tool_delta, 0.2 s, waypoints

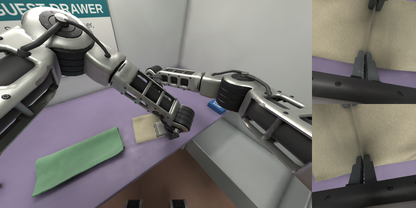R 6 412 372, 6 98 -16, -95 1 -31, 4. L 39 412 267, -14 91 40, 95 1 31, 4. Base. Head 0 43. Camera 1249, 0 68 73, 100 0 0

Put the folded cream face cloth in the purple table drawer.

R499499503500500500496 L499500503500499500496 B500500500
